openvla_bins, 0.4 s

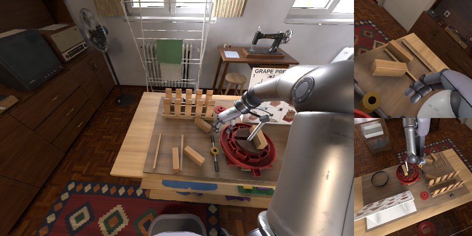R 202 58 548, 1 79 61, -100 1 1, 30, tips 12 18 105, 20 61 105, 5 61 105, -8 34 55. Base. Head -1 48. Camera 584, 0 -67 -74

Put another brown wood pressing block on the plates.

46 158 125 131 123 123 95 128 128 128 128 128 128 128 128 128 128 128 128 128 128 128 128 128
